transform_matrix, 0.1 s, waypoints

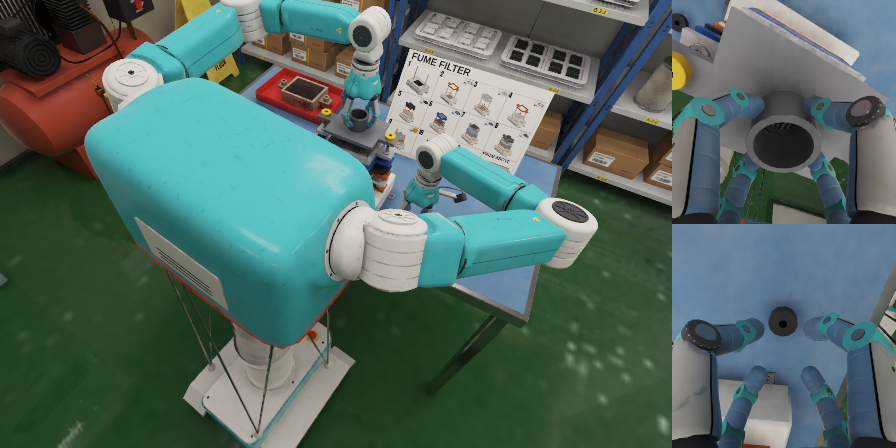R 392 -209 71, 1 1 -100, -87 50 0, 44, tips 0 -28 123, 28 0 123, 0 29 123, -28 0 123. L 417 7 256, 0 -1 -100, 99 -16 0, 43, tips 0 27 123, 28 0 122, 0 -29 122, -28 0 122. Base. Camera -269 -366 836, 53 31 -79, 58 -81 6
right matrix: -0.497 -0.868 0.005 0.392 -0.868 0.497 0.007 -0.209 -0.009 -0.001 -1.000 0.071; gripper: 0.044; thumb: 0.000 -0.028 0.123; index: 0.028 0.000 0.123; middle: 0.000 0.029 0.123; ring: -0.028 0.000 0.123
left matrix: 0.165 0.986 -0.004 0.417 0.986 -0.165 -0.008 0.007 -0.009 -0.003 -1.000 0.256; gripper: 0.043; thumb: 0.000 0.027 0.123; index: 0.028 0.000 0.122; middle: 0.000 -0.029 0.122; ring: -0.028 0.000 0.122
base: 0.000 0.000 0.000

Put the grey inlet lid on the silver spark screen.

right matrix: -0.501 -0.865 0.006 0.392 -0.865 0.501 0.008 -0.209 -0.009 -0.001 -1.000 0.072; index: 0.029 0.000 0.123; ring: -0.029 0.000 0.123
left matrix: 0.159 0.987 -0.004 0.417 0.987 -0.159 -0.002 0.007 -0.003 -0.004 -1.000 0.251; gripper: 0.029; thumb: 0.000 0.012 0.116; index: 0.006 0.000 0.113; middle: 0.000 -0.006 0.113; ring: -0.007 0.000 0.113
